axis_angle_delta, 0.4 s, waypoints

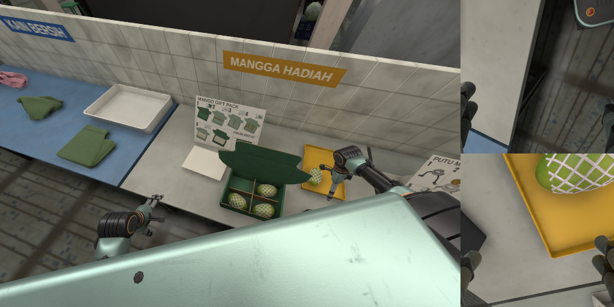R 269 -575 116, -24 -20 -95, 67 -74 -1, 122, tips 0 -70 146, 12 69 147, -12 69 147. L 306 271 168, 29 0 -96, -91 30 -28, 126, tips 0 75 145, 12 -74 147, -12 -74 147. Base. Head -12 58. Camera 118 -17 854, 52 -11 -85, -21 -98 0

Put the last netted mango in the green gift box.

right position: 9.5 0.9 -2.3; rotation: -0.25 0.19 0.95 5.6; gripper: 12.2; thumb: 0.0 0.0 0.0; index: 0.0 0.0 0.0; middle: 0.0 0.0 0.0
left position: 0.2 0.1 -0.1; rotation: -0.90 0.44 0.04 0.1; middle: 0.0 0.0 0.0
base: 0.0 0.0 0.0
